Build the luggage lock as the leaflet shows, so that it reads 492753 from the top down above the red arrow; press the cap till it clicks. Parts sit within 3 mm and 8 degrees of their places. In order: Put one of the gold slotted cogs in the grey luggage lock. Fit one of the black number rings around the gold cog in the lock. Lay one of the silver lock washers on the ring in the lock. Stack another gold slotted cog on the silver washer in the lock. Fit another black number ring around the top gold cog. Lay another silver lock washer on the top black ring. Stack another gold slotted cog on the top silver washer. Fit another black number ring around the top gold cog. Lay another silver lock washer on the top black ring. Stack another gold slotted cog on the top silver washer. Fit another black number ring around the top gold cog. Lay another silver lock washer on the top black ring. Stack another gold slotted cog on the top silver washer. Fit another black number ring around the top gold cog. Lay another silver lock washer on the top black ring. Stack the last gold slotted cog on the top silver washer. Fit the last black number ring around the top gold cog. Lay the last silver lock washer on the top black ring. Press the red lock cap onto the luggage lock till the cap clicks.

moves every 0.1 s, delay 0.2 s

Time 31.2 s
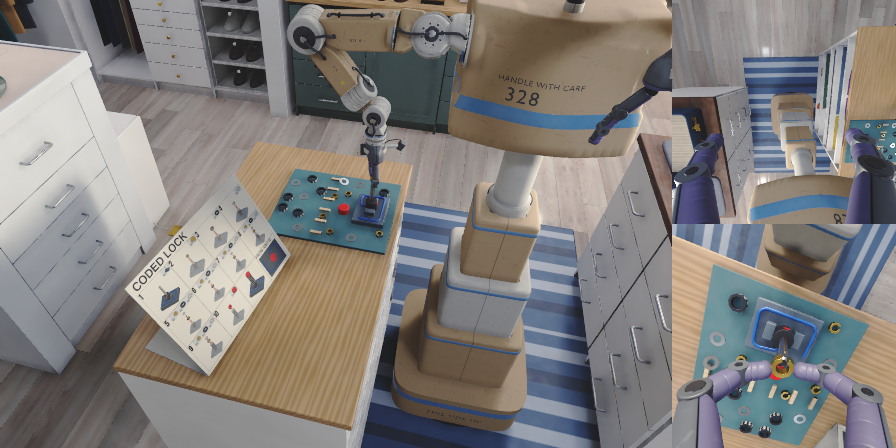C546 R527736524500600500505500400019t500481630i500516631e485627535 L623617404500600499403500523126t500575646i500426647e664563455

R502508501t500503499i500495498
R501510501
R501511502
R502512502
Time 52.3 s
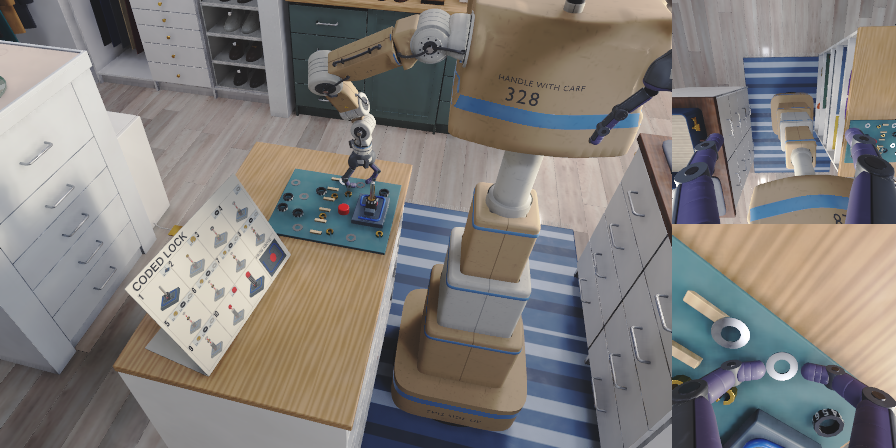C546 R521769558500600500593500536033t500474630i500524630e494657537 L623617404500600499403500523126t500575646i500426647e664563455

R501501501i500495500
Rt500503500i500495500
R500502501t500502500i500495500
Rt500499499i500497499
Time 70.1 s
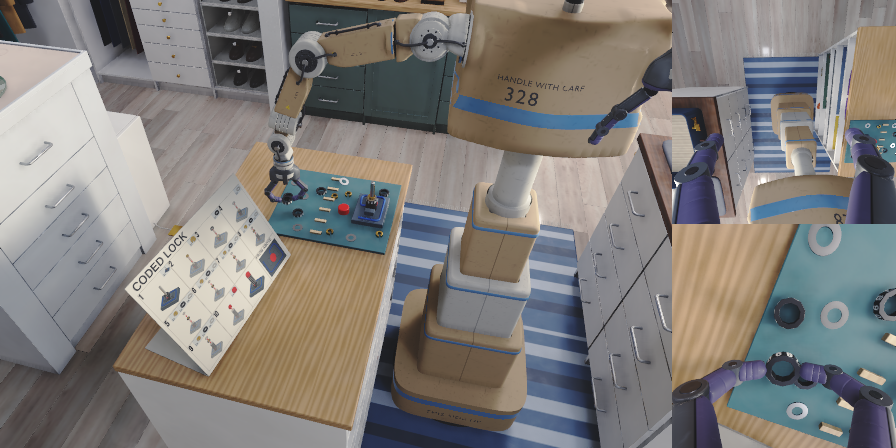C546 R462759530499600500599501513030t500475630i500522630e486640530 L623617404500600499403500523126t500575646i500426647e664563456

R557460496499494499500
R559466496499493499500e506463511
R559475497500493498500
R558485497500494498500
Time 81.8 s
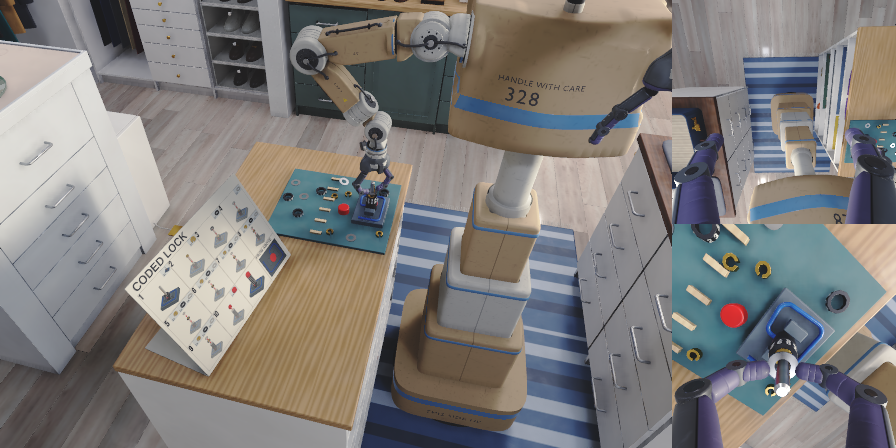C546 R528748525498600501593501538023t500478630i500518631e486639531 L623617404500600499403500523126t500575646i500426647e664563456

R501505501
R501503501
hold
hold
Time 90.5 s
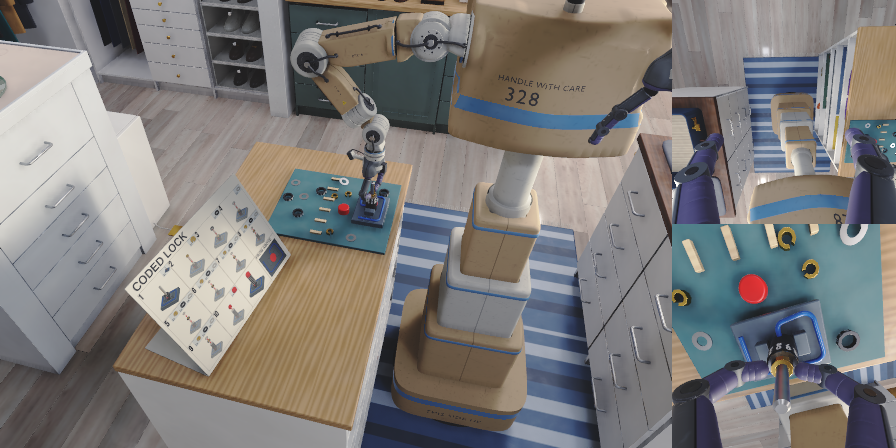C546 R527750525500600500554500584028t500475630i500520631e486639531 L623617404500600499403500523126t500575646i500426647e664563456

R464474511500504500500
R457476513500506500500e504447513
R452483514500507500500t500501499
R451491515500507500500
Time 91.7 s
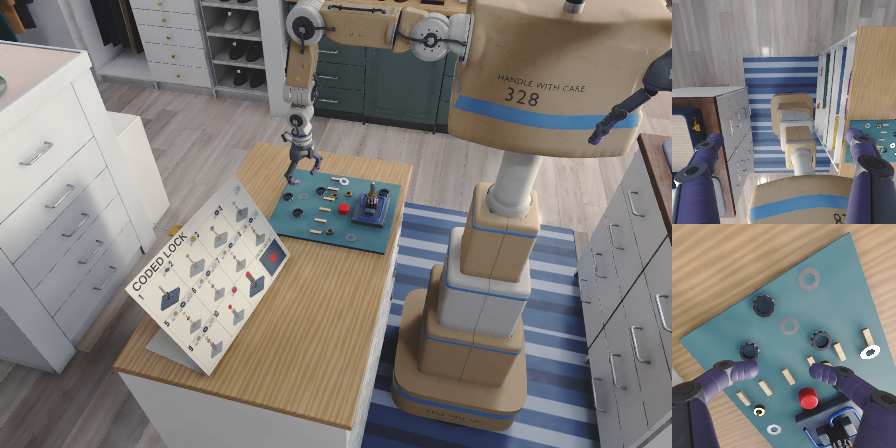C546 R473748540501600500574500568048t500468630i500532631e485624535 L623617404500600499403500523126t500575646i500426647e664563455

R487521504
R496513503
R500507502
hold
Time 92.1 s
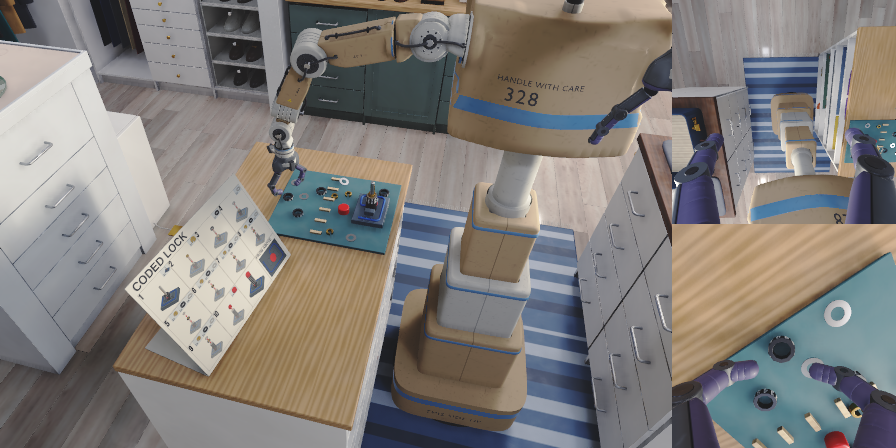C546 R461760543501600500577499563048t500468630i500532631e487641532 L623617404500600499403500523126t500575646i500426647e664563456

hold
hold
hold
hold
R500500501
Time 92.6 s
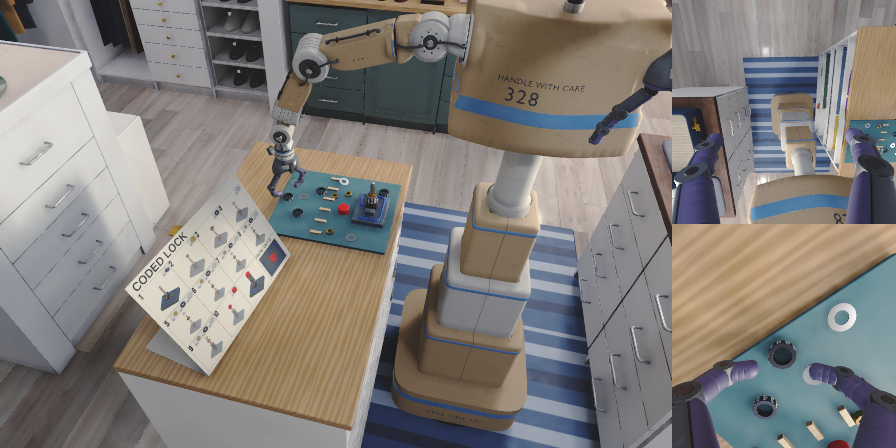C546 R461762543500600500577500563048t500468630i500532631e487643531 L623617404500600499403500523126t500575646i500426647e664563456

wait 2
R501500501
hold
R501502501t500504500i500495500
R502509500
R502516500i500495500
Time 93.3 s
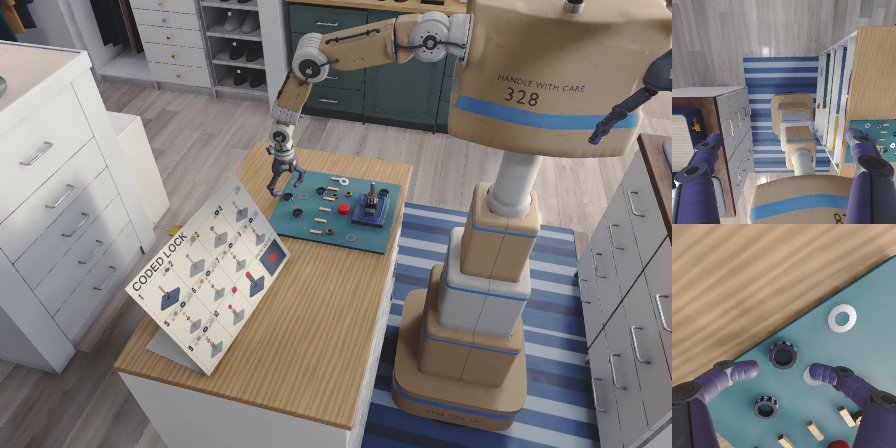C546 R460762543500600500577500563047t500468630i500532631e487643531 L623617404500600499403500523126t500575646i500426647e664563456

R501517501t500506500i500495500
R501514501i500495500
R501508501i500495500
Rt500502500i500495500
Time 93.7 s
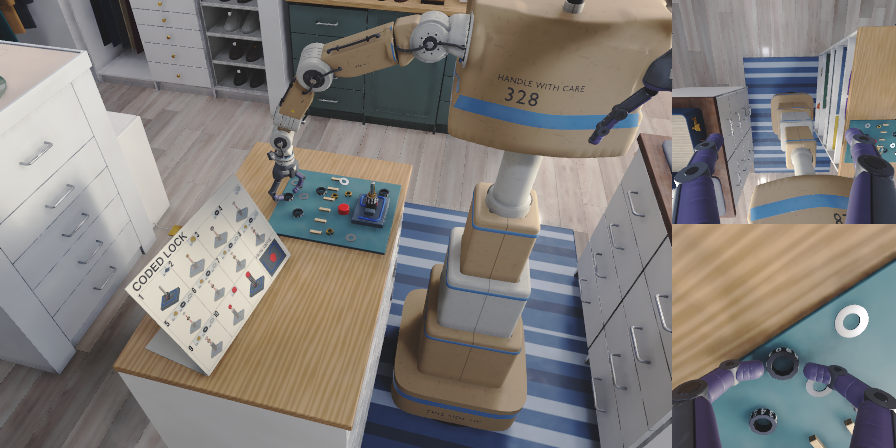C546 R460768543500600500577500563035t500474630i500525631e489649531 L623617404500600499403500523126t500575646i500426647e664563456

R501501501t500498499i500499499
Ri500499499
hold
Rt500502500i500498500
R501501501t500502500
hold
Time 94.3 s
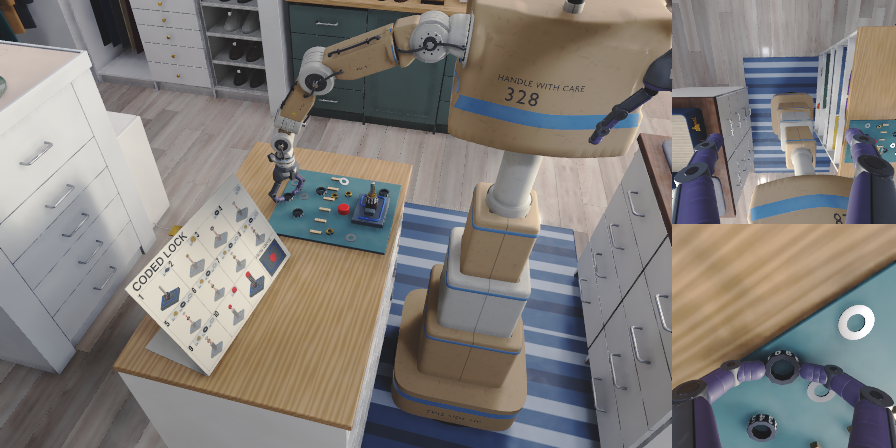C546 R460769543500600500577500563032t500474629i500522630e490652531 L623617404500600499403500523126t500575646i500426647e664563456

R501500501
R501496500i500498499
R503491500
R509482498500501500500
R518472496500503500500
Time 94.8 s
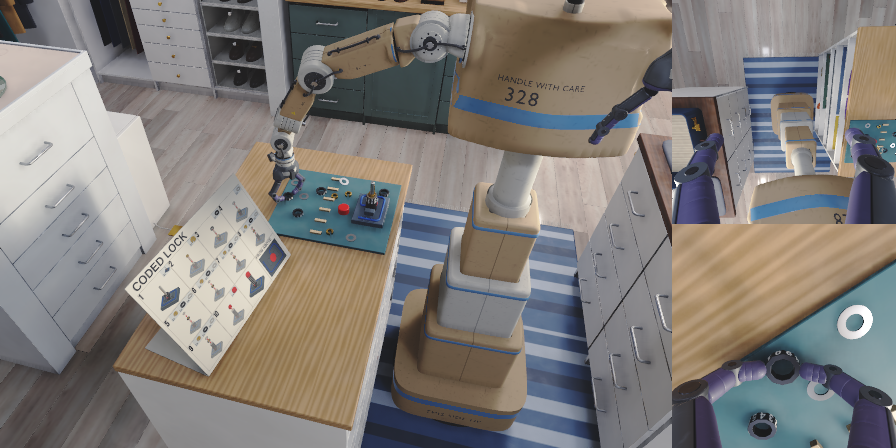C546 R461768543500600500577500563030t500475630i500522630e490651531 L623617404500600499403500523126t500575646i500426647e664563456

R532464492500508500500
R543460489500513500500
R551458487500518499500
R555460486500521499500e505452514
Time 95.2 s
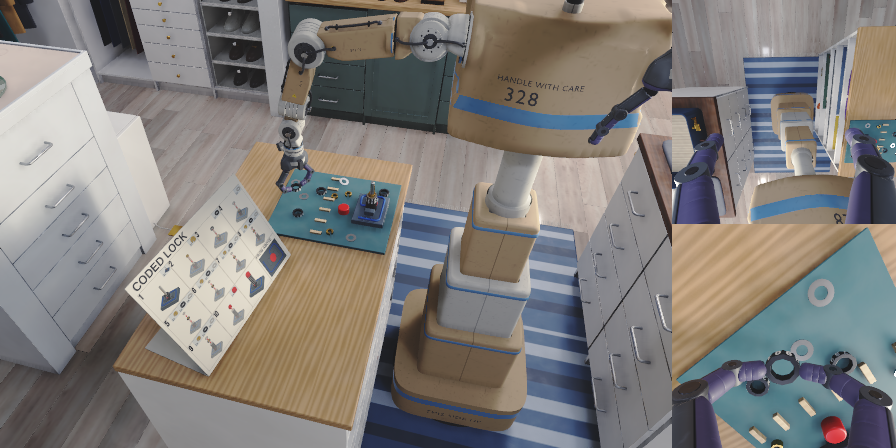C546 R470755540499600500583501556030t500475630i500522630e485634532 L623617404500600499403500523126t500575646i500426647e664563456

R557466485499524499500e507462514
R556474486499524499500
R556484486500524499500
R555493486500524499500
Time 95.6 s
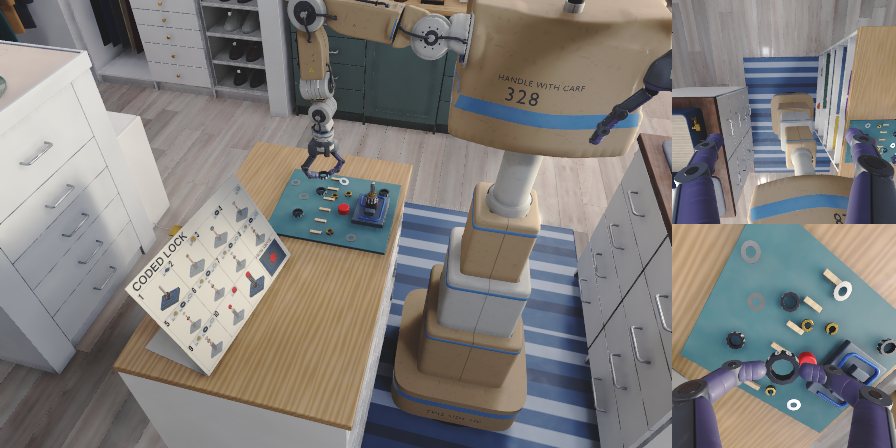C546 R493738534499600500596501527030t500475630i500522630e487615538 L623617404500600499403500523126t500575646i500426647e664563456

R553498487499524499500
R551501488499523499500
R542502490500518499500
R531503493500513500500
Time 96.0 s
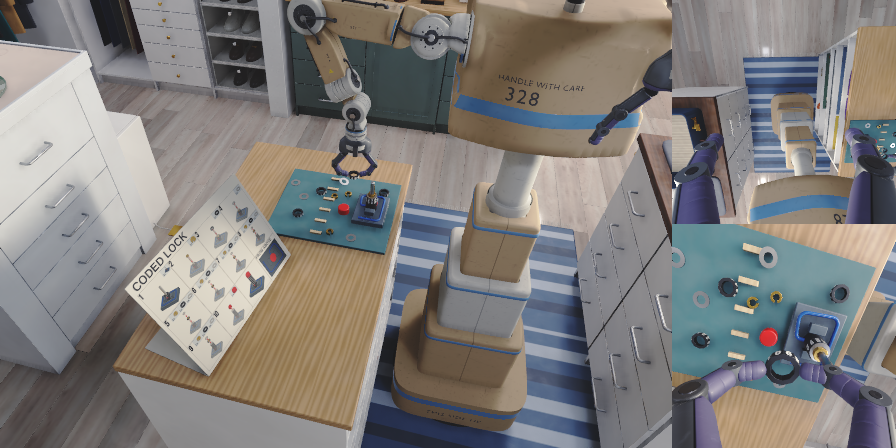C546 R516735528500600500600500491030t500475630i500522630e486616538 L623617404500600499403500523126t500575646i500426647e664563455

R518503496500507500500
R509503499500503500500
R504503500
hold
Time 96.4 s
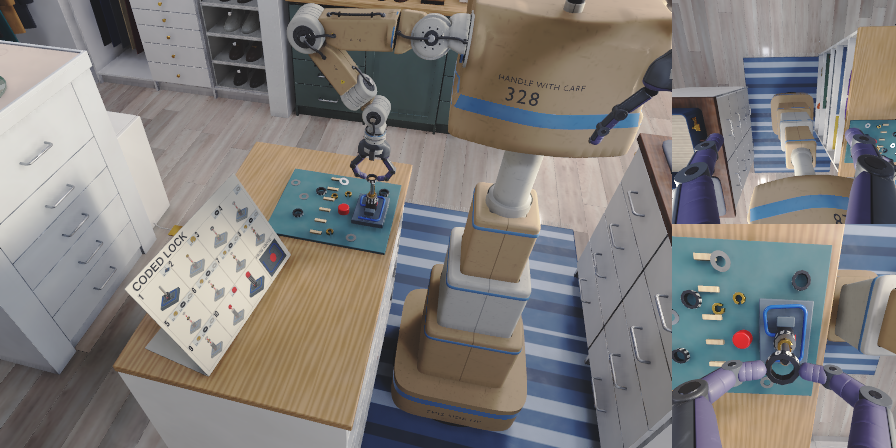C546 R527735525500600501597500475030t500475630i500522630e485626534 L623617404500600499403500523126t500575646i500426647e664563455

hold
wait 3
R502501502
hold
hold
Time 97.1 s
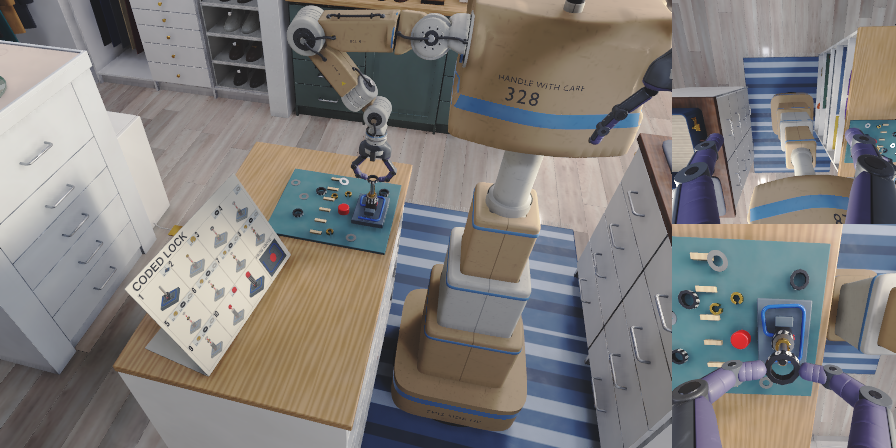C546 R528736525500600501597500474030t500475630i500522630e485627534 L623617404500600499403500523126t500575646i500426647e664563455

hold
R501502501500501500500t500502499
R501505501i500497499
R501510500500501500500
R502515501
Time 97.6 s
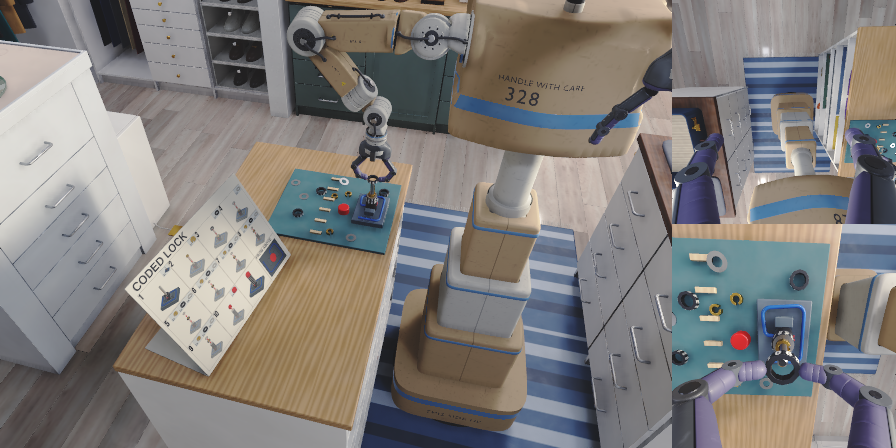C546 R528736525500600501596500474030t500475630i500522630e485627534 L623617404500600499403500523126t500575646i500426647e664563455

R502520501
R502523501
R501519501
R501514501
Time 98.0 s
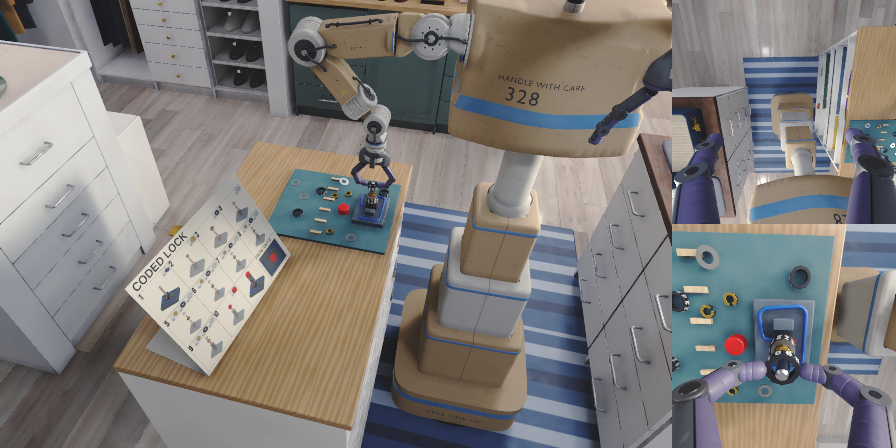C546 R528743525500600501596500473030t500475630i500522630e485633532 L623617404500600499403500523126t500575646i500426647e664563455

R501509501
R502507501
R501506501
R501505501
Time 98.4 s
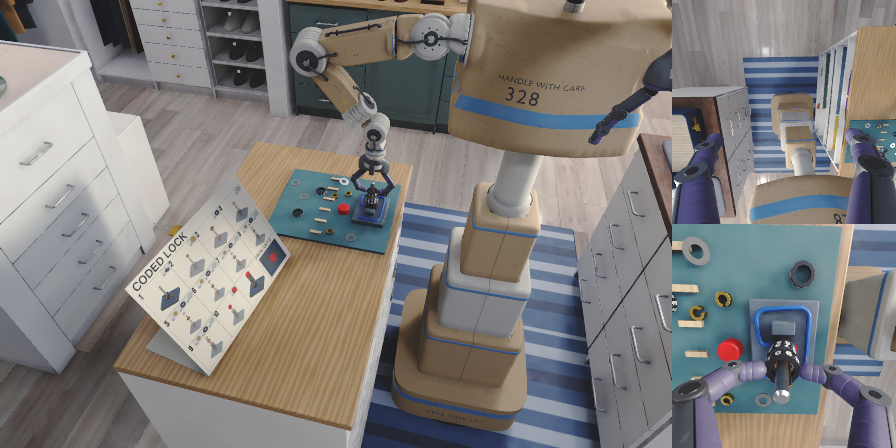C546 R528749525500600501596500473030t500475630i500522630e486639530 L623617404500600499403500523126t500575646i500426647e664563455

R501504501
R501504501
hold
hold
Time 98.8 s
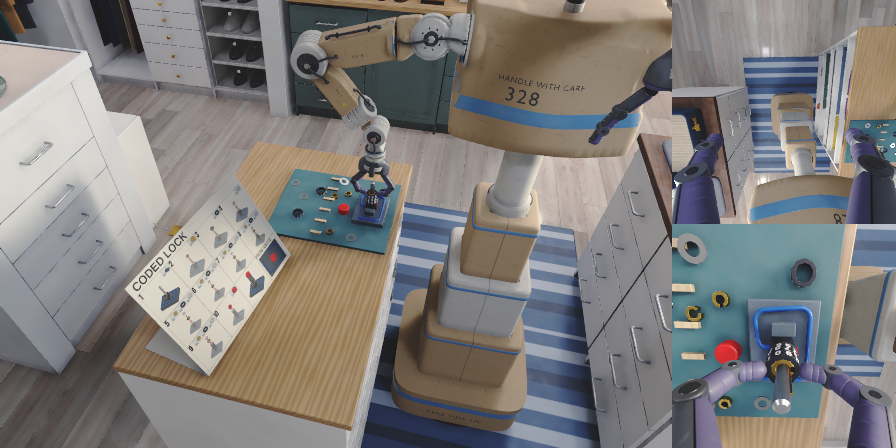C546 R528751525500600501596500473030t500475630i500522630e486640530 L623617404500600499403500523126t500575646i500426647e664563455

hold
R501500501t500501500i500498500
Rt500500499i500499500
R502499501t500498500i500502500
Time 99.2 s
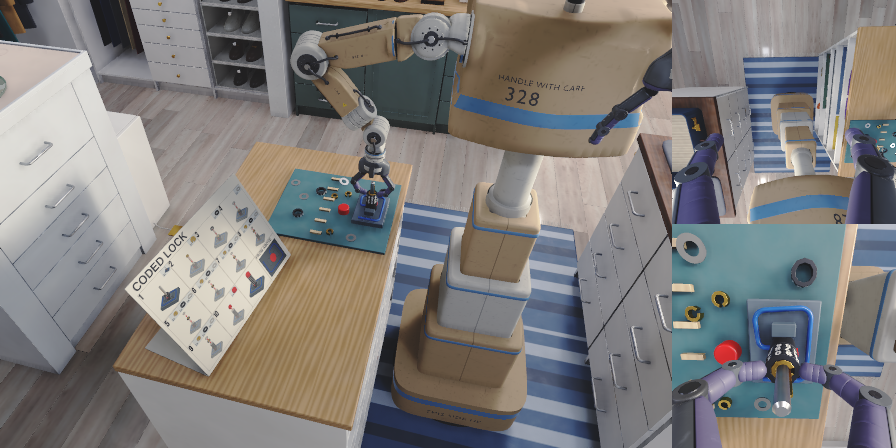C546 R528751525500600501596500473030t500475629i500522630e486641530 L623617404500600499403500523126t500575646i500426647e664563455

R501498501t500495501i500504500
R500497500t500496501
R500494497t500499500i500504500
R498486493
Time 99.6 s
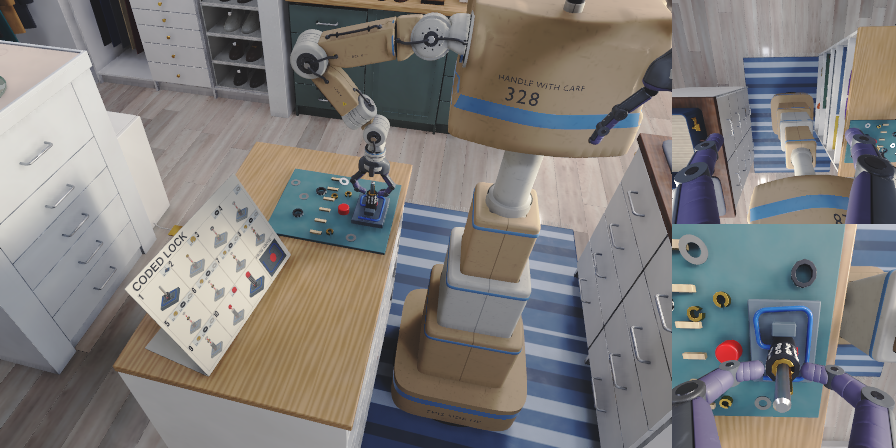C546 R527750525500600501596500473036t500472630i500524631e486640530 L623617404500600499403500523126t500575646i500426647e664563455

R494478488499499500500
R491475483500498500500
R488478478500497500500
R485489476500497500500
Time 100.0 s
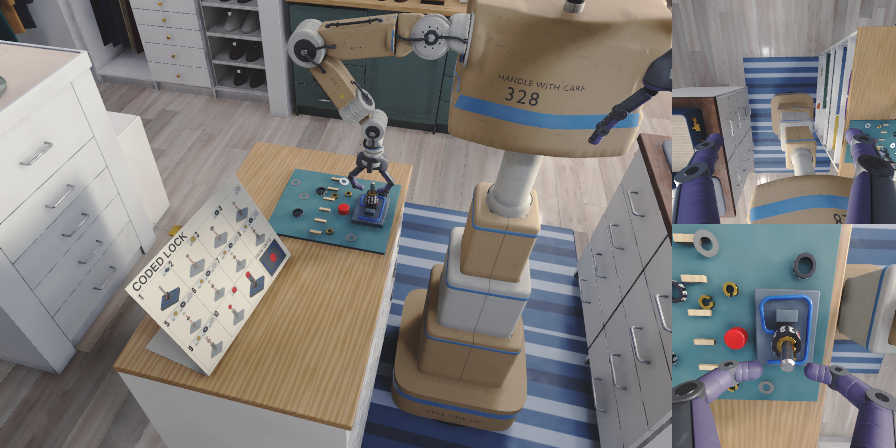C546 R525742520500600500597500474039t500472630i500527631e485634531 L623617404500600499403500523126t500575646i500426647e664563455

R485502476500496500500
R486517476500496501500
R486528475500496501500
R487535476500496500500
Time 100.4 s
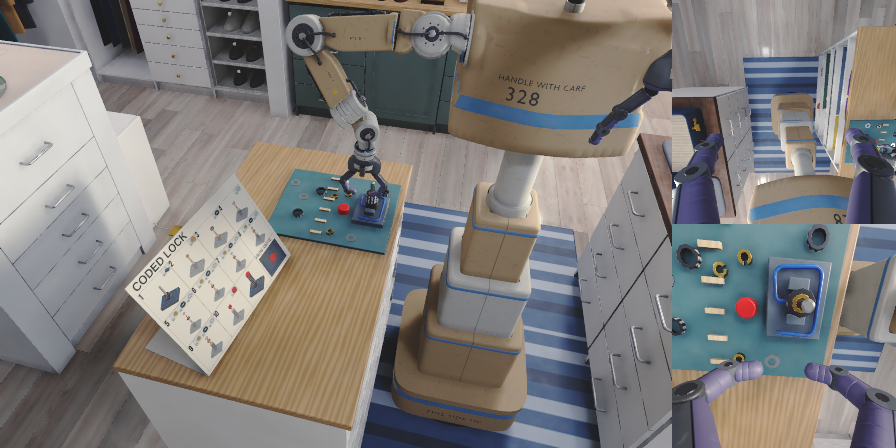C546 R519739510500600500598500479039t500472630i500527631e485629531 L623617404500600499403500523126t500575646i500426647e664563455

R488538479500497500500
R491536483500497500500
R494529488
R497520493e502510489
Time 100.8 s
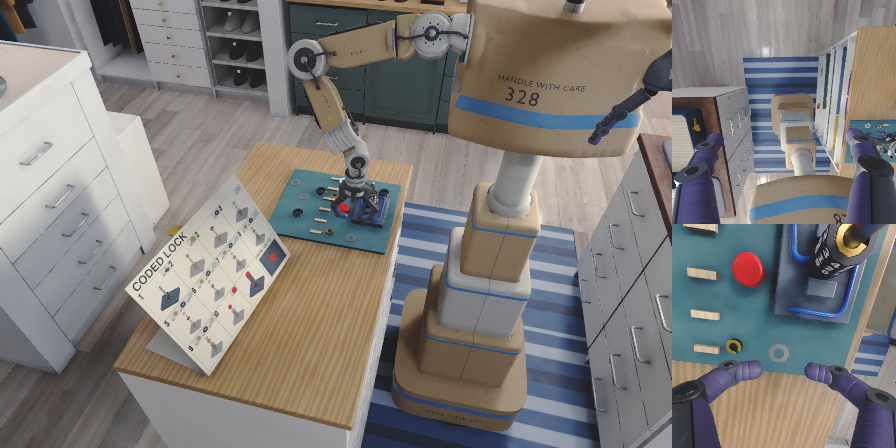C546 R513755500500600500599500484039t500472630i500527631e485640523 L623617404500600499403500523126t500575646i500426647e664563456

R499512498
R500506500
hold
hold
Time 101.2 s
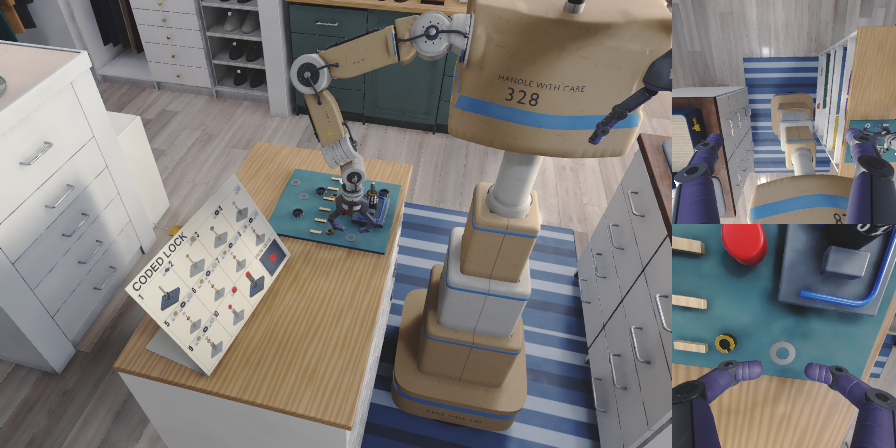C546 R511762497500600500599500485039t500472630i500527631e487647518 L623617404500600499403500523126t500575646i500426647e664563456

hold
R502507501t500503500i500498499
R502514501t500504500i500497499
R501516500t500502500i500498500
R501513501t500502500i500498500
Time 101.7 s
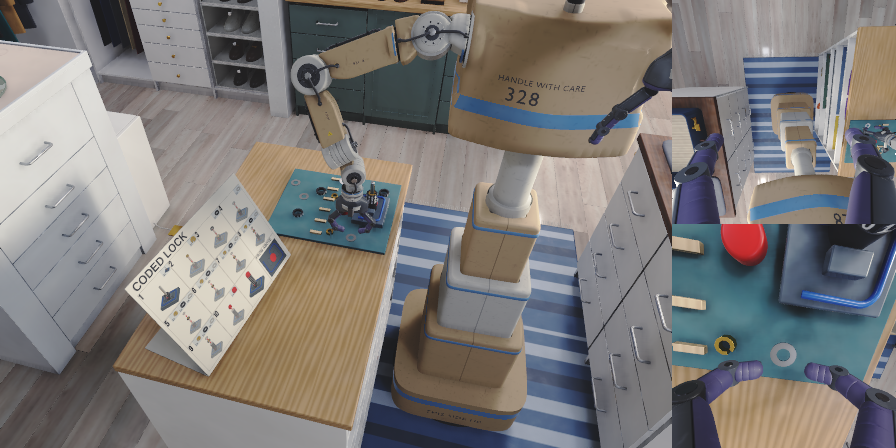C546 R511763497500600500599500485038t500473630i500527630e487648518 L623617404500600499403500523126t500575646i500426647e664563456

R501509501i500498500
R501506501t500499500i500500501
hold
hold
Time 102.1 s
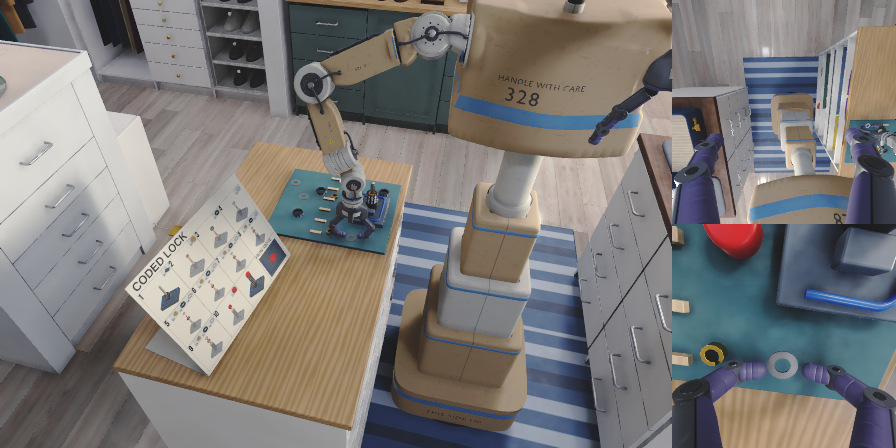C546 R511769497500600500599500485032t500476630i500524630e488652516 L623617404500600499403500523126t500575646i500426647e664563456

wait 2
Ri500501501
Rt500505500i500496500
Ri500495500
hold
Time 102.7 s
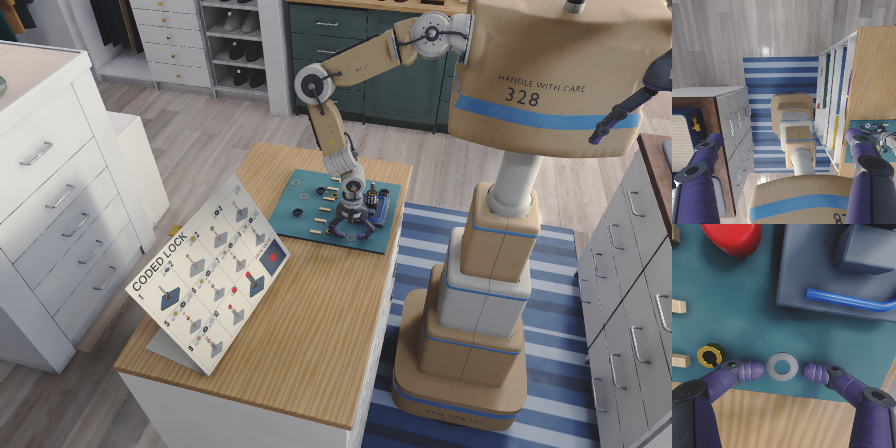C546 R511769497500600500599500485033t500474630i500524630e489652516 L623617404500600499403500523126t500575646i500426647e664563456

Rt500503500i500495500
Rt500498500i500499500
Rt500499499i500498499
Rt500500499i500497499
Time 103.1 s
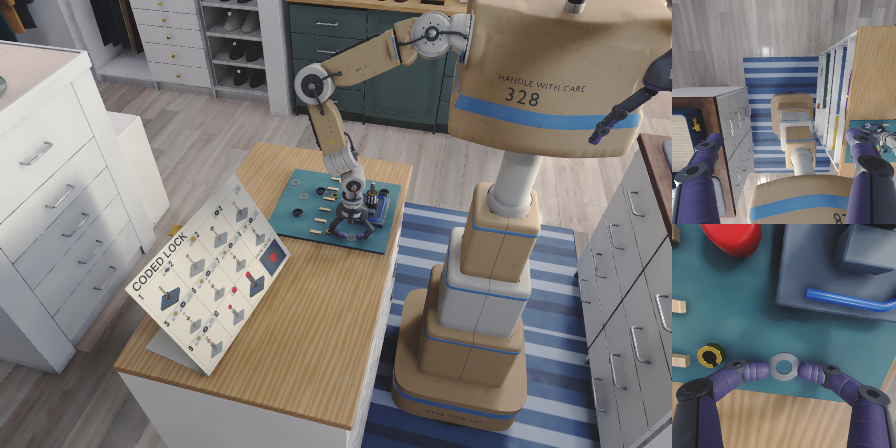C546 R511769497500600500599500485025t500479630i500520631e489652516 L623617404500600499403500523126t500575646i500426647e664563456

hold
hold
Rt500502500
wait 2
Rt500501500i500499500
R501500501t500499500i500501500
R501499501t500497500i500503500
R501498501t500495500i500505500
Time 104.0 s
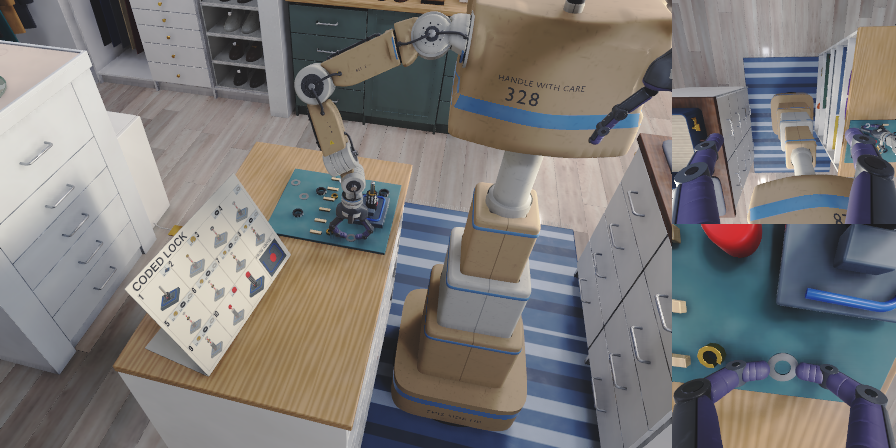C546 R511769497500600500599500485024t500478630i500519630e489652516 L623617404500600499403500523126t500575646i500426647e664563456

R501495500t500497500i500505500
R501490500i500504500
R501485501
R501483501
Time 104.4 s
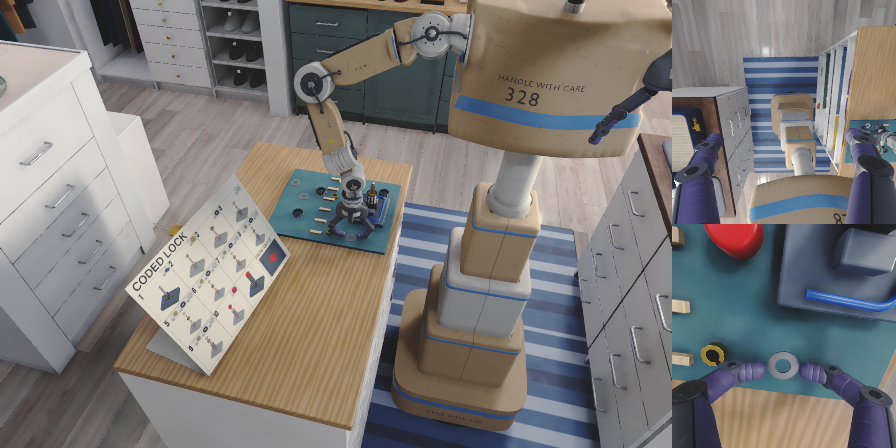C546 R511768497500600500599500485032t500474630i500523630e488651517 L623617404500600499403500523126t500575646i500426647e664563456

R501488501
hold
R501500501
hold
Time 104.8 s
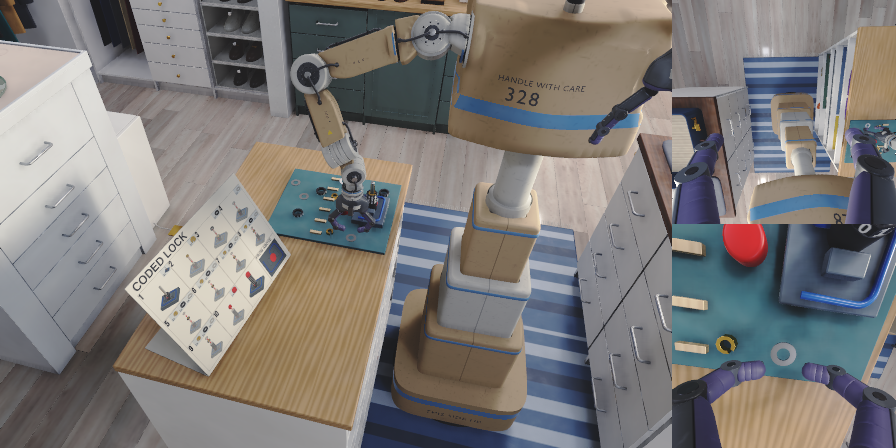C546 R511761497500600500599500485034t500474630i500525630e487646519 L623617404500600499403500523126t500575646i500426647e664563456

hold
R501506500
R502514500
R502518500
R501516500
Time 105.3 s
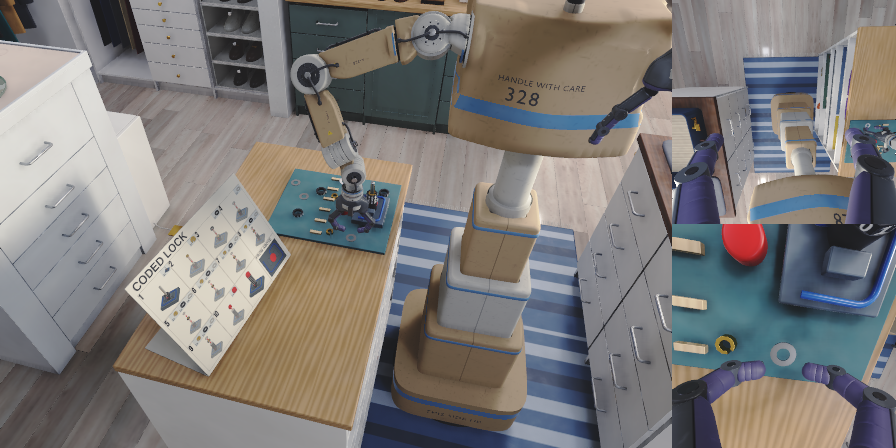C546 R511763497500600500599500485034t500474630i500525630e487647519 L623617404500600499403500523126t500575646i500426647e664563456

R501512501
R501507501
R501504501
hold
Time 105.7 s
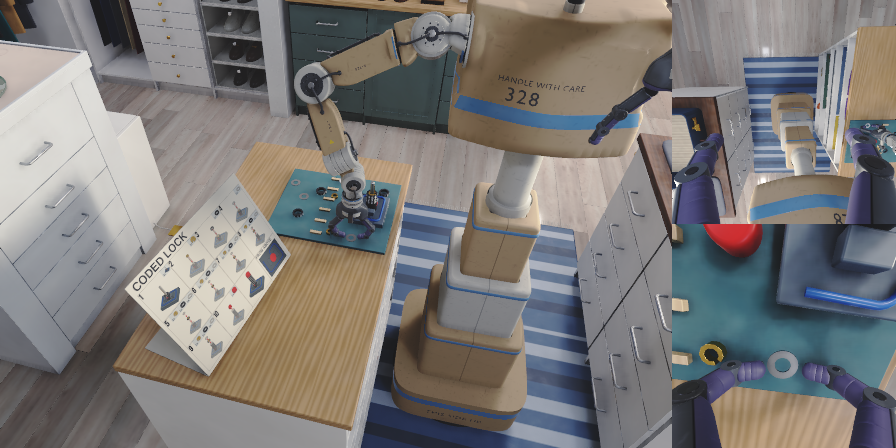C546 R511769497500600500599500485034t500474630i500525630e488652517 L623617404500600499403500523126t500575646i500426647e664563456

hold
Rt500507501i500496501
R501500501
R501501501i500495500
Ri500495500
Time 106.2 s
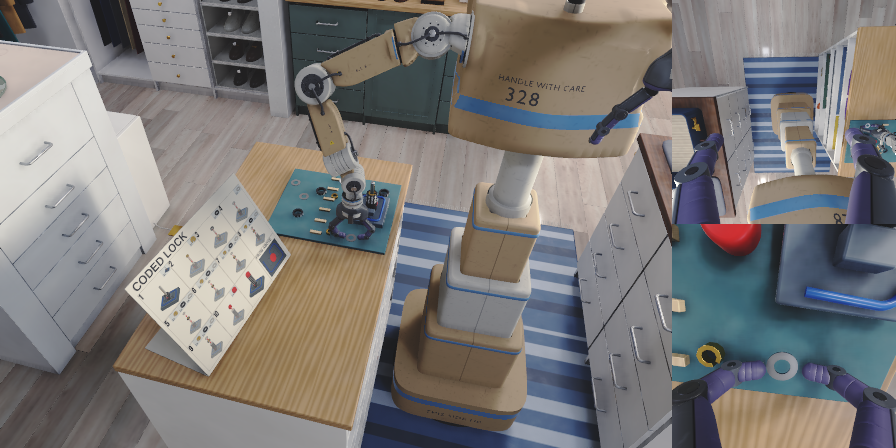C546 R511769497500600500599500485032t500476630i500525630e489652516 L623617404500600499403500523126t500575646i500426647e664563456

Ri500495500
Rt500497499i500499499
Rt500499499i500498499
hold
Rt500501499i500497499
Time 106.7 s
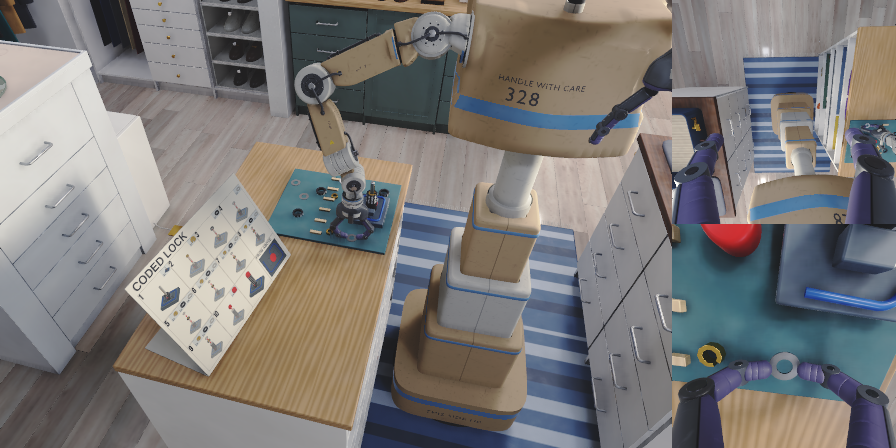C546 R511769497500600500599500485024t500480630i500520631e489652516 L623617404500600499403500523126t500575646i500426647e664563456

Rt500501500
hold
R501500501
R501498501i500498500
R501496500i500499500
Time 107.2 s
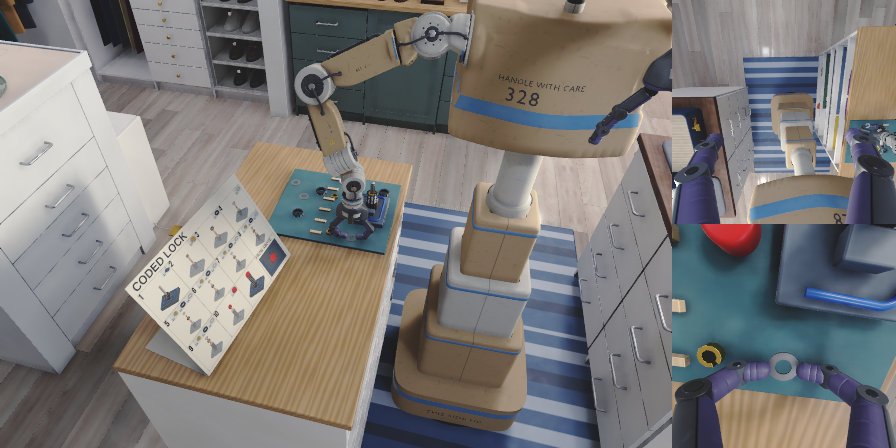C546 R511769497500600500599500485024t500479630i500519630e489652516 L623617404500600499403500523126t500575646i500426647e664563456

R501494500
R501486500
R502476501
R504468506
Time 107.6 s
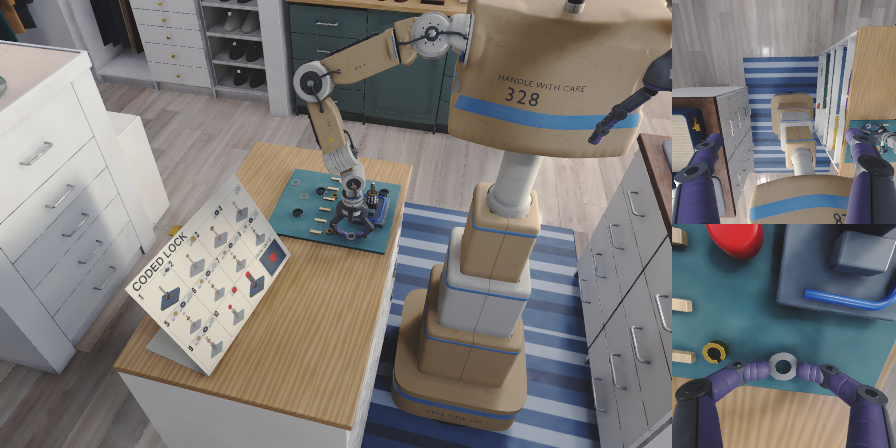C546 R511767497500600500599500485024t500479630i500519631e488651517 L623617404500600499403500523126t500575646i500426647e664563456

R508463513
R514462522
R519462531
R524465540
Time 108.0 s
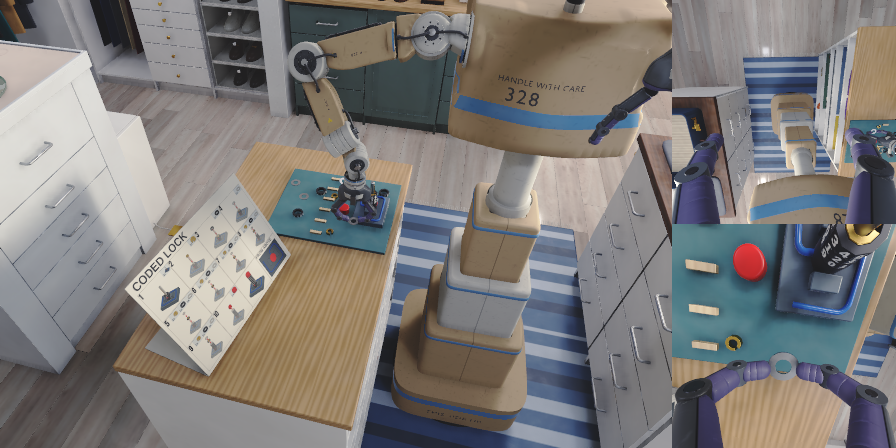C546 R513752500500600500599500485024t500479630i500519631e485641522 L623617404500600499403500523126t500575646i500426647e664563456

R527471544
R525479540
R520487531
R513495522
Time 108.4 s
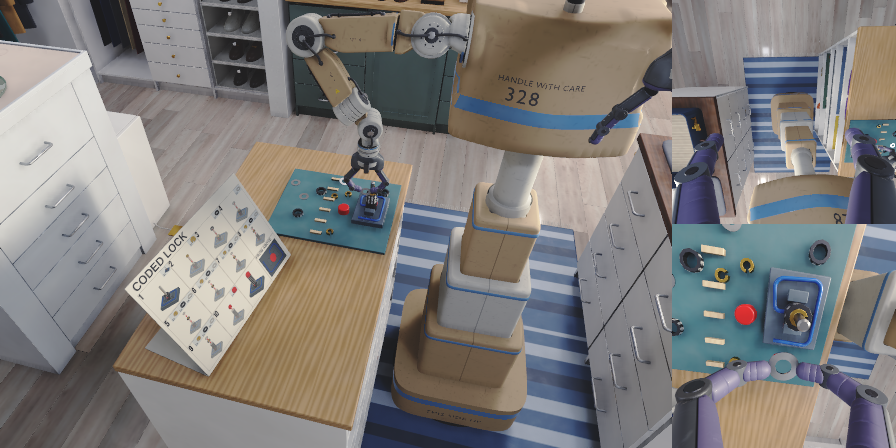C546 R523737517500600500599500485024t500479630i500519631e485629532 L623617404500600499403500523126t500575646i500426647e664563456

R508501514
R504503507
R502503503
hold
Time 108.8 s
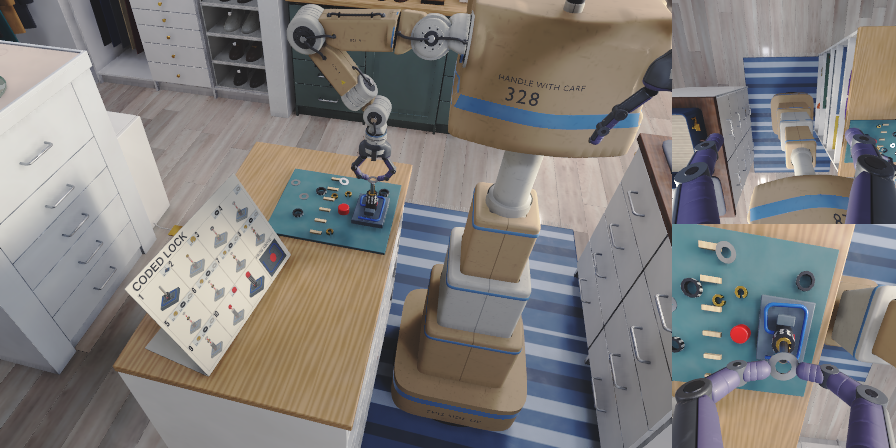C546 R528735525500600500599500485024t500479630i500519631e485626534 L623617404500600499403500523126t500575646i500426647e664563455

hold
R502501501
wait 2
R501503501
R501505501
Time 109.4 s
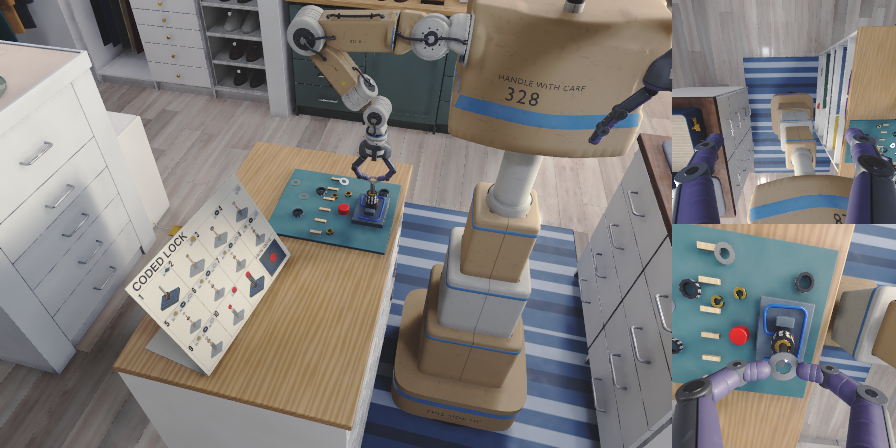C546 R528736525500600500599500485024t500479630i500519631e485627534 L623617404500600499403500523126t500575646i500426647e664563456

R501508501
R501509501
R501511501
R502513501
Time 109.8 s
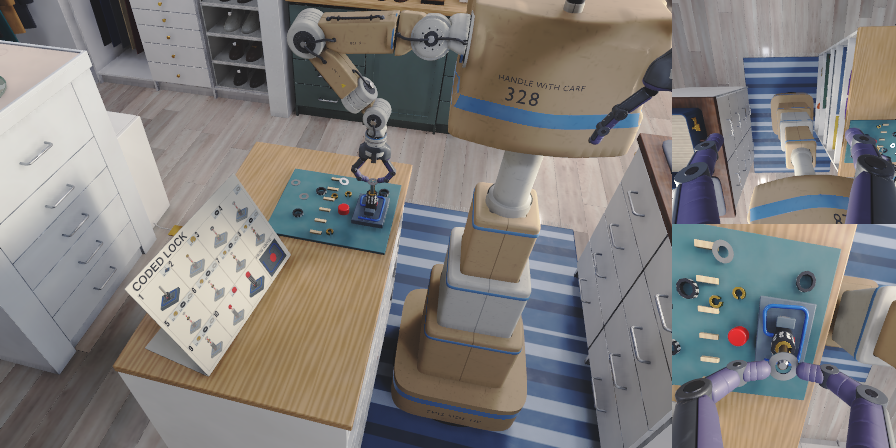C546 R528738525500600500599500485024t500479630i500519631e485629534 L623617404500600499403500523126t500575646i500426647e664563456

R502517501
R501519501
R501515501
R502510501
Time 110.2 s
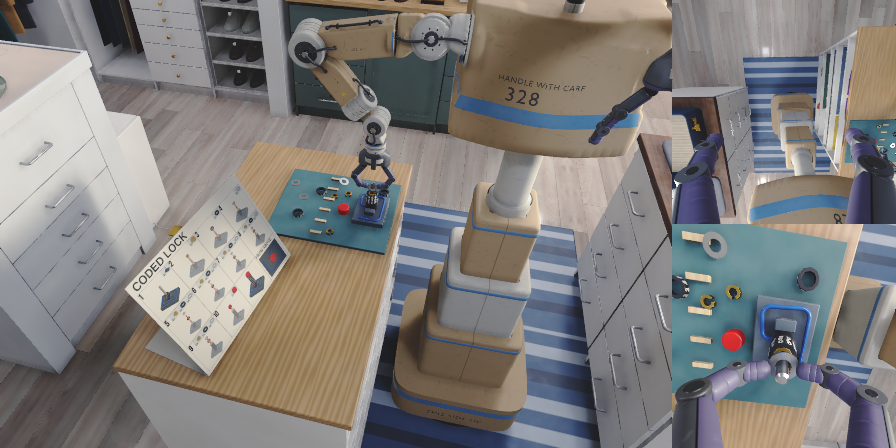C546 R528744525500600500599500485024t500479630i500519631e485634532 L623617404500600499403500523126t500575646i500426647e664563456

R501507501
R501505501
R501503501
hold
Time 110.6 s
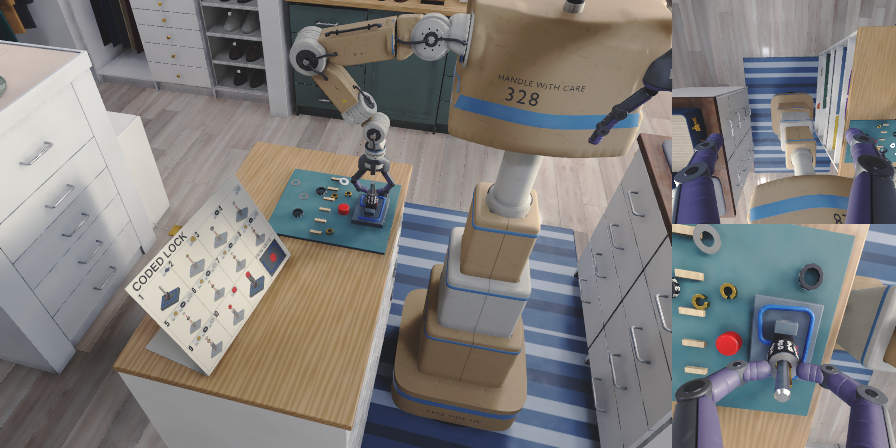C546 R528748525500600500599500485024t500479630i500519631e486638531 L623617404500600499403500523126t500575646i500426647e664563456

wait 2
R502500501t500500499i500499500
R502499501t500498500i500502500
R501498501t500495500i500505500
R501496501t500493501i500509500
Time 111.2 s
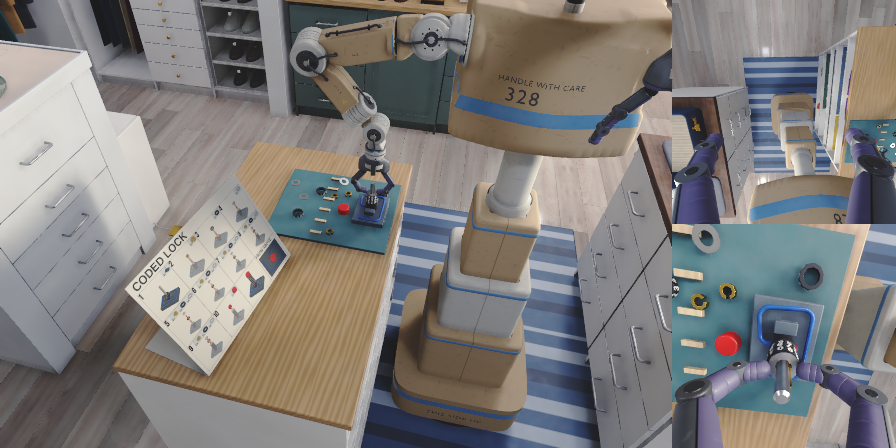C546 R528748525500600500599500485024t500479630i500519631e486639531 L623617404500600499403500523126t500575646i500426647e664563456

R501493501
R499484499500502500500t500497500
R495476496500505500500
R486478490499508500500
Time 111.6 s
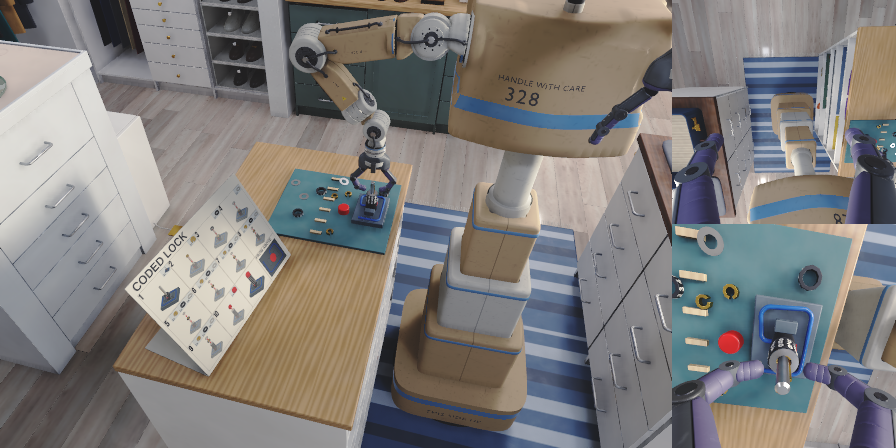C546 R527746525500600500599500485038t500472630i500527631e486637531 L623617404500600499403500523126t500575646i500426647e664563456

R476489484499511500500
R466505477500513500500
R459521472501514500500
R455534470501514500500
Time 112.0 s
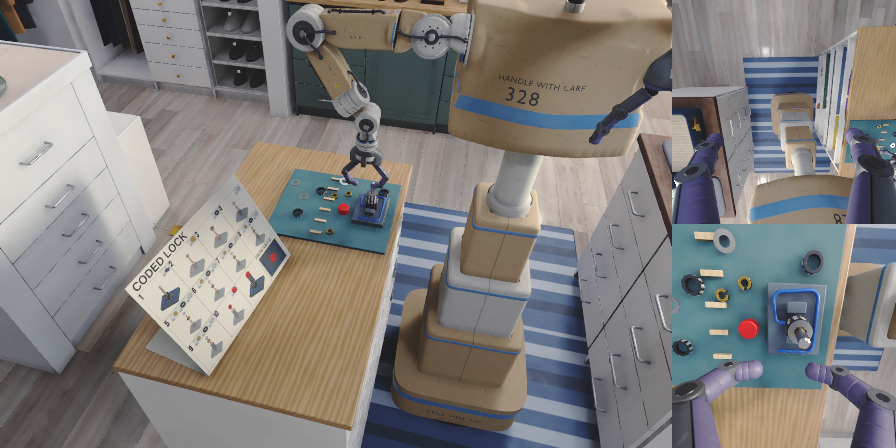C546 R519738519500600499596500472040t500472630i500528631e485625534 L623617404500600499403500523126t500575646i500426647e664563456

R458540471500513501500
R467538477500511501500
R476534483500508501500
R486525490500505501500e501515485
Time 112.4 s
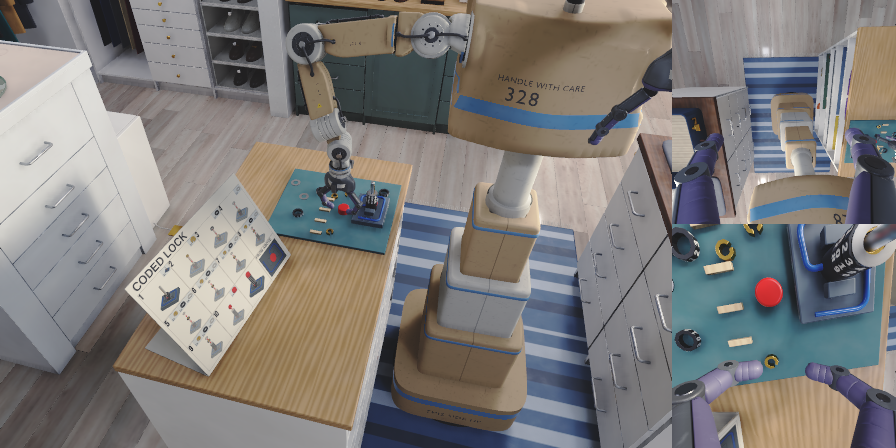C546 R501753506500600500588500453040t500472630i500528631e485633529 L623617404500600499403500523126t500575646i500426647e664563456

R495514496e501508492
R499507499e500502497
hold
hold
